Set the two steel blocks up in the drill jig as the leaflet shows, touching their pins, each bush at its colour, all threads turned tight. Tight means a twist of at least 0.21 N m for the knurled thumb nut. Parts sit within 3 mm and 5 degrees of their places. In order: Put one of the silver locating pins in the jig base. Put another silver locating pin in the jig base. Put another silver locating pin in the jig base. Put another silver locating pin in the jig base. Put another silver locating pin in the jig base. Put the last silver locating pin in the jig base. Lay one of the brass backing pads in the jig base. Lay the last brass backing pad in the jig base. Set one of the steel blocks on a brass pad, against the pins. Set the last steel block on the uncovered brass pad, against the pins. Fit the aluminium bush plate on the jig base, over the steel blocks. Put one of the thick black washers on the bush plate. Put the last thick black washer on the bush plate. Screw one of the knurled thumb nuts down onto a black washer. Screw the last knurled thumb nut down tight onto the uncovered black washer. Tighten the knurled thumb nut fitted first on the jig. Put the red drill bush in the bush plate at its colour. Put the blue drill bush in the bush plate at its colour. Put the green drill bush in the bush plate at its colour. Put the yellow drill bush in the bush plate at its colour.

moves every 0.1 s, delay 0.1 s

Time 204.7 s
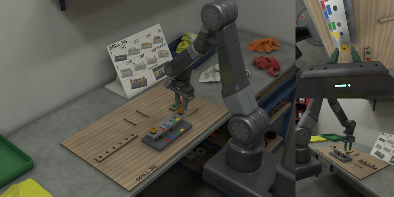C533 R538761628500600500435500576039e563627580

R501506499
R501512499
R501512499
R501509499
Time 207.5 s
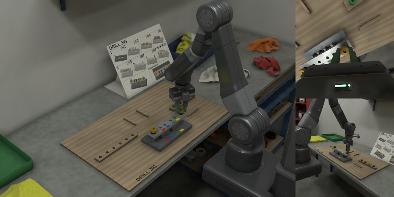C533 R538766627500600500595500531027e559629583

R501500500500554500500
R500499499500554500490
R500499499501553500500
R500499499501552500500
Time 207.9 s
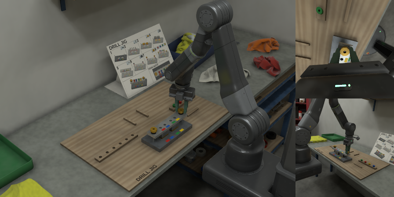C533 R538766628500600499589500454029e559629584

R500499499500551500500
R500500500500546500500
R500500500500537500500
R500500500500521500500
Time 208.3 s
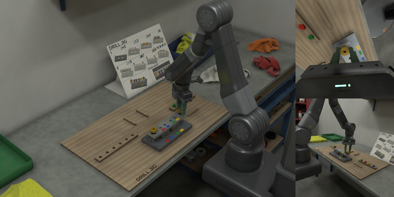C533 R538766627500600500529500404029e559629583

hold
hold
R500499500501500500511
hold
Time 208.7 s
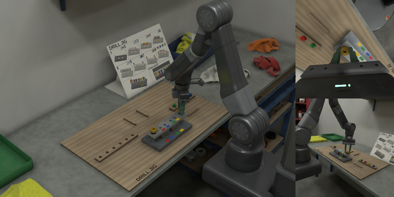C533 R538766627500600500517500401027e559629583

hold
hold
R501500499500498501500
R501500499500486500500
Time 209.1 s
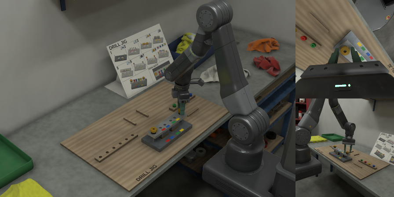C533 R538766628500600500517500401038e559629583

R501500499500473500500
R501499499500464500500
R501499500500460500500
R500500500500463500500
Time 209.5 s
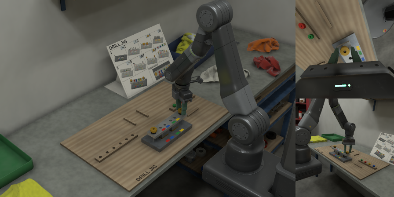C533 R538766628500600500551500414038e559629583

R500500499500470500462
R501499499500480500500
R501499499500489500500
hold
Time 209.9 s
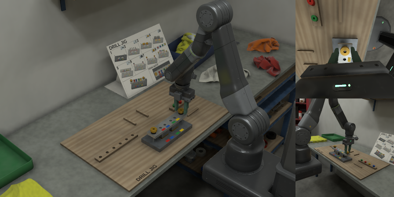C533 R538766628500600500583500445038e559629583

R500500499500499500500
hold
hold
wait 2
R500500500500513500500
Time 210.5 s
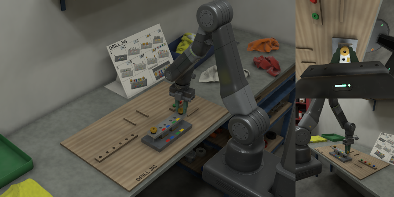C533 R538766628500600500585500448027e559629583

R500500500500527500500
R500500500500536500500
R500500499500543501500
R500499500501545501490
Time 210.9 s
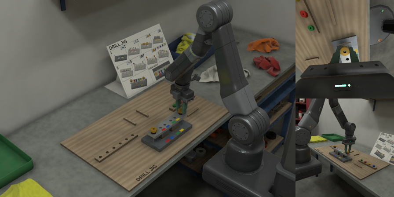C533 R538766627501600500558499419030e559629583

R500499500501543500500
R500499500500537500500
R500499500500530500500
R501500500500518500500
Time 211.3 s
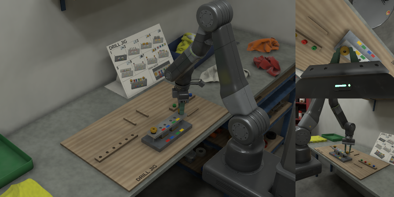C533 R538766627500600500498500400029e559629583

hold
hold
R500500500500501500510
R500500500500501500509
hold
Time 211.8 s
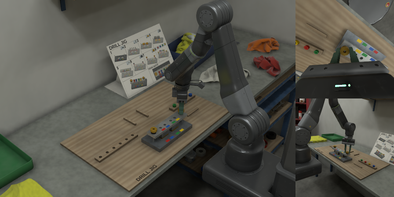C533 R538766627500600500493500400029e559629583

hold
R501498499
R501492499
R501486501
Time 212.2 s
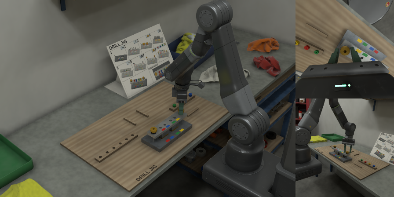C533 R538766628500600500492500400038e559629583

R501483513500497500500
R502485528500493500495
R502495540500489500500
R502505546500487500500
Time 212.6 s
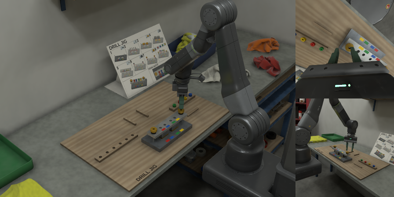C533 R539760636500600500500500400038e562629586

R502510548501485500500
R503510547501484500500
R503511547501485500500
R503514545501485500500
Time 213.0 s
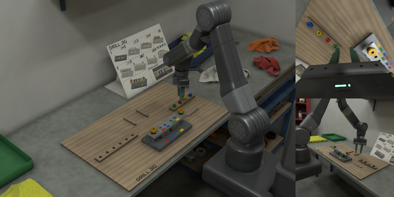C533 R539764657500600500522499403033e560638601

R502519535500485500500
R501523522500485500500
R501520511501488500500
R500513503501493500500
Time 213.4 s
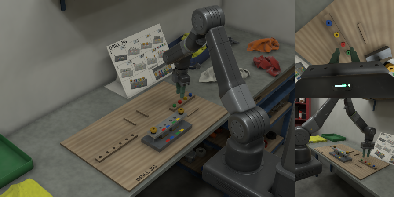C533 R540773671500600499544499410033e557647611

R500505500501497501500
R500501499
R501499499500500500500
R500499499
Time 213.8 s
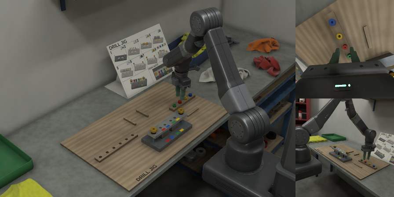C533 R540775672500600500548500412033e557647612

hold
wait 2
R500499498
hold
hold
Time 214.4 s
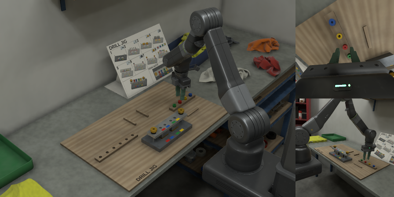C533 R540775672500600500548500412033e557647612

hold
R500508498
R500517498
R500517499
R501512499
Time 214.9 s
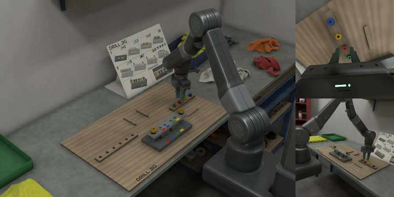C533 R540780671500600500548500412033e555650615

hold
R500501499
hold
R500499499500500500467
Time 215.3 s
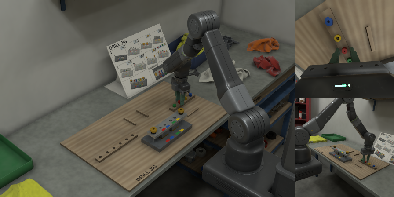C533 R540783671500600500548500412033e555651615

hold
hold
hold
hold
hold
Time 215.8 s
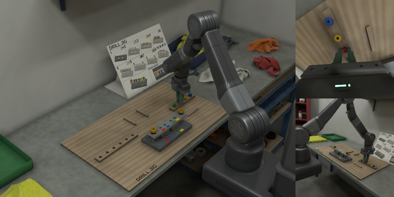C533 R540783671500600500548500412017e555651615

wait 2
R500495499
R500487499
R497478491501499500500
R492472476500498500500
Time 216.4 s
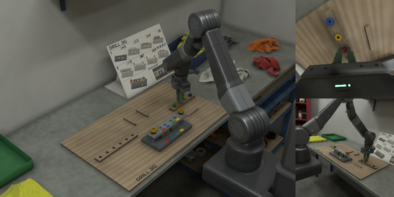C533 R540779671500600500548500412017e555650614

R487472463500496500500
R484477455500494500500
R482483451500493500500
R482486449499493500500
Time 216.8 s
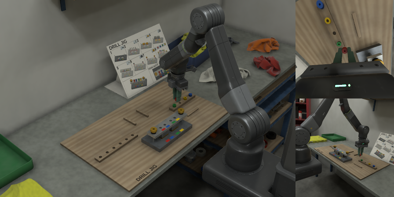C533 R533768652500600501555501416017e555637597

R482488449499493500500
R482488449500493500500
R482488449500492500500
R482488449499492500500
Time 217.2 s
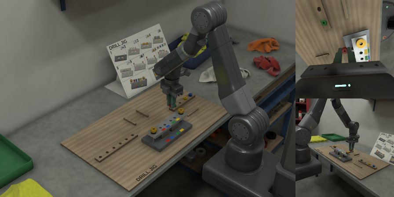C533 R524762629500600501564500423017e555630582

R482490450499493500500
R482492449499493500500
R483496452499493501500
R485504458500494501500
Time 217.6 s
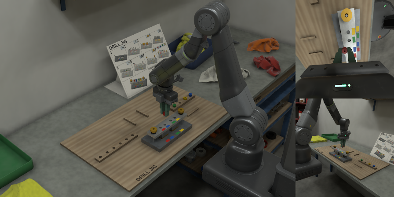C533 R516759608500600500572500431017e555626569

R489510470500496500500
R494513485499498500500
R499510495
R500504499
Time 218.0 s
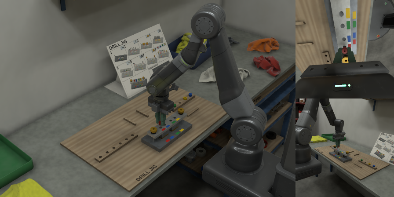C533 R513764599500600500575500434017e551628566

hold
R501500500
hold
hold
R500500500
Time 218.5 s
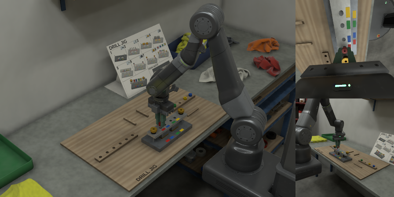C533 R513765599500600500575500433017e550628566

R500502500
R501503500
R501504500
R501505500
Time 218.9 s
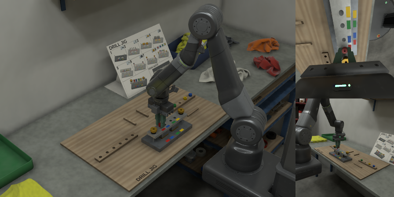C533 R513766599500600500575500434017e550628566

R501505499
R501505499
R501504500
hold
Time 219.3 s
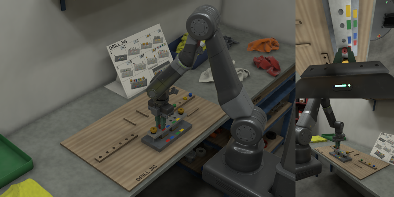C533 R513768599500600500575500433017e548630567

hold
R501500500500500500510
hold
hold
hold
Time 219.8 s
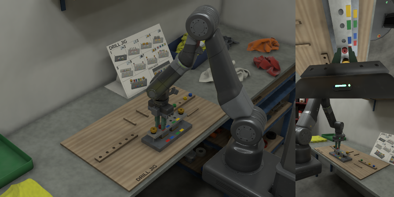C533 R513768599500600500575500433027e547630568

R500495500
R501487500
R506481509
R513479525
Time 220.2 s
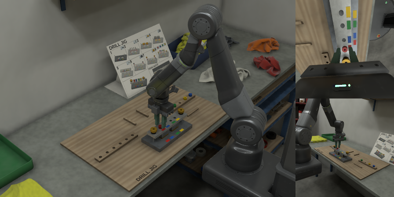C533 R514765600500600500575500434027e549629567

R519483539500500500506
R522491545
R523497548
R523500549
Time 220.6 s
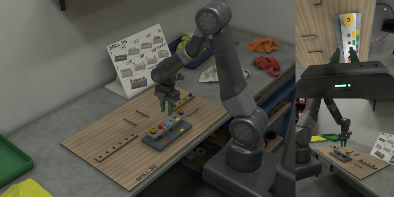C533 R523759620500600499575500434033e557627575

R524501549
R524502548
R523502548
R523502548
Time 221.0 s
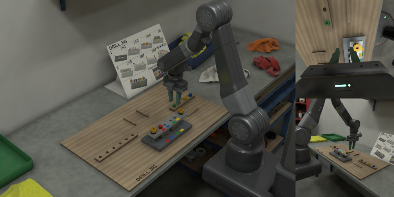C533 R532760639500600499575500434033e559630584

R523502549
R524502548
R524502548
R523503548
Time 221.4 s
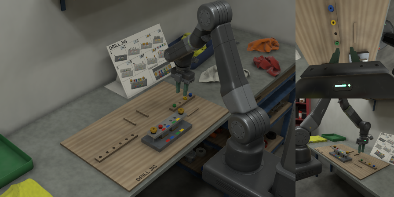C533 R543761663500600499575500434033e563637601

R523506547
R522511545
R519518539
R515526530
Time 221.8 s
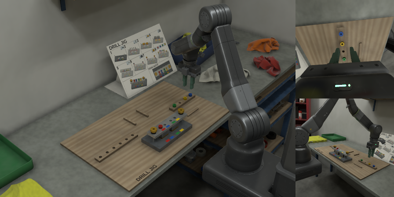C533 R552765681500600499575499434033e565643611

R509526518
R504520507
R501511501
hold
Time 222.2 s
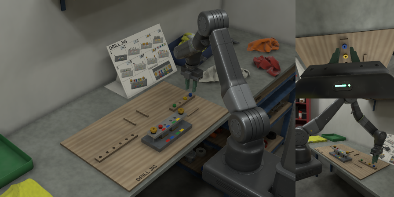C533 R555775688500600499575499434033e565652621

hold
hold
R499508499
R499516498
R500517498
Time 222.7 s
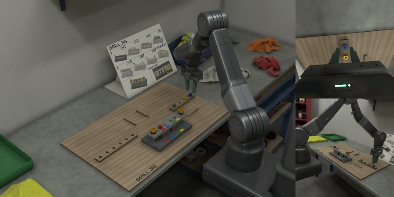C533 R555777688500600500575500434033e564654623

R500512498
R500506499
hold
hold
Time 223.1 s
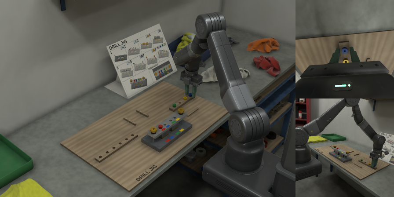C533 R555783688500600500575500434033e563657625

R500499499500500500467
hold
hold
hold
hold
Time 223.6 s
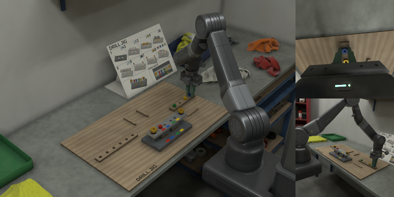C533 R555783688500600500575499434018e563657625

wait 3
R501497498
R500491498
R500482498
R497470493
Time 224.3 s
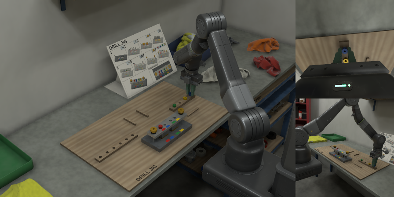C533 R555780688500600500575500434018e564656624

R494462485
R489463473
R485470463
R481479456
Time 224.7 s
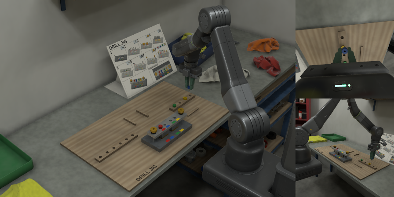C533 R551766680500600500575500434018e565646615

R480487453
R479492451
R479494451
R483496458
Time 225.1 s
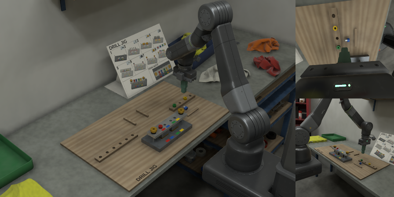C533 R542760659501600500575500434000e563636600

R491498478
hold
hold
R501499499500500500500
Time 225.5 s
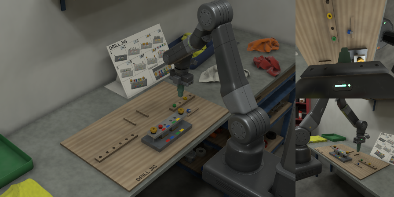C533 R539760651500600500575500434000e561633593

R501500499
R502503500499497501500
R503507502497493503527
R504509502493488505500
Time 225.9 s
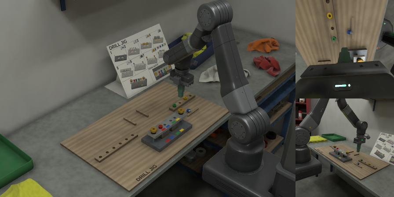C533 R539761651499600499577499436000e561633594

R505510502490483507500
R505510501488480507500
R505510500487479507500
R506510500485478506500
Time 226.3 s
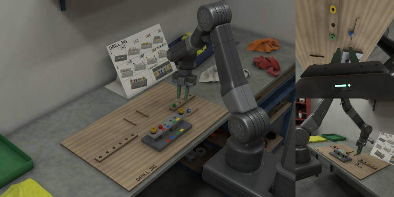C533 R541766653492598482591499458027e562638602

R507509500485477505500
R507509500485477503500
R508509499485478501500
R508509500484478500500
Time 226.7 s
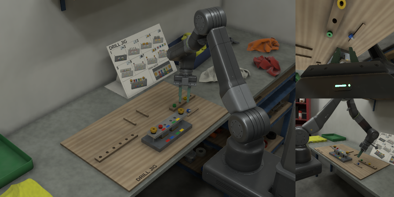C533 R544771653499589455600500496027e559650617

R509509500484478499500
R509509500485477498500
R509509501485478497500
R508509501486480495500
